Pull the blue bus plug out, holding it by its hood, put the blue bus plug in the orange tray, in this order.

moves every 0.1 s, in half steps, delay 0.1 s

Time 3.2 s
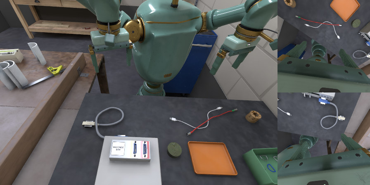C546 R480577352500600499408499461110e434519409 L588576356500600499408499461110e636532410

hold
B500500496
B499498486
B498497473
R496500501 L496498501 B498495461
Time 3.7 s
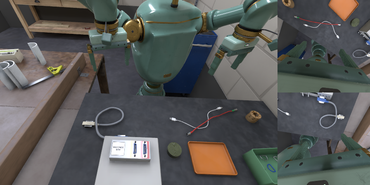C546 R477577354499600499407499464110e433519411 L585576355499600499407499463110e634532408

B497494449
B496493439
B495492431
B495491426
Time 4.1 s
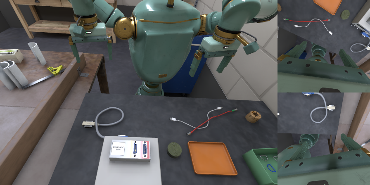C546 R458577366499600499402499479110e424519428 L564576350500600499402499479110e623532396

B495491424
B495491425
B495491428
B496492433
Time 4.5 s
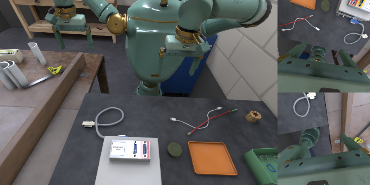C546 R434577388499600499400499501110e415519455 L534576348500600499400500501110e602532380

B496493441
L502500500 B497494451
B498496463
B498498477
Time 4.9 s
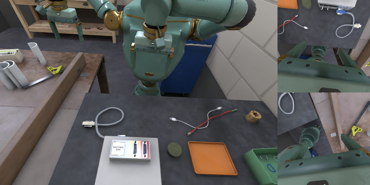C546 R420577407499600499402499518110e413519478 L512576352500600499402500517110e583532371

hold
hold
hold
hold
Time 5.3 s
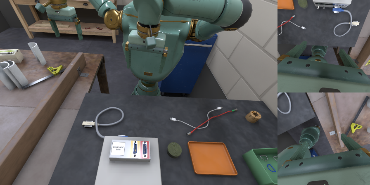C546 R419577411499600499402499521110e413519484 L509576353499600499402500520110e579532369

hold
hold
hold
hold
hold
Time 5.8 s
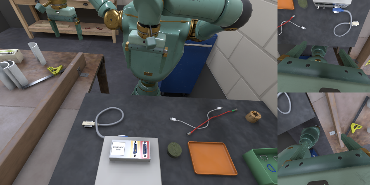C546 R419577411499600499402499520110e413519484 L509576353499600499402499520110e579532369

hold
L497508496498500500466
L491520489494498501500
L484536480492496501500
L480548471488494500500
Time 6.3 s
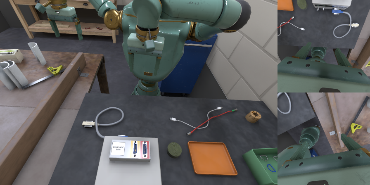C546 R419577411499600499402499520110e413519484 L508579351499600497402500519076e579533369

L474562464484494502500
L471572458482492502500
L468578453480492501500
L466582451479492503500
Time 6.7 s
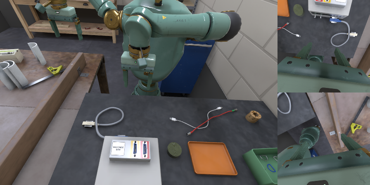C546 R419577411499600499402499520110e413519484 L502593343499599486401501514076e574540366

L464582451477492503500
L464582451477490503500
L464582451477490503500
L466582451477492503500
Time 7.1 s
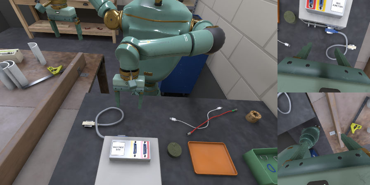C546 R419577411499600499402499520110e413519484 L495611332499596471400501506076e566551364

L470578454479492503500
L475574458481494504500
L484562466488496502500
L491550473
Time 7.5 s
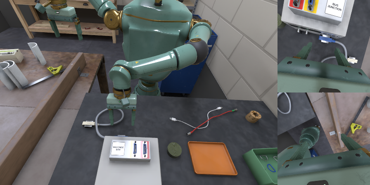C546 R419577410499600499402499520110e413519484 L489628322500591459400501501076e557563365

L498536482
L499524490
L501510494
hold
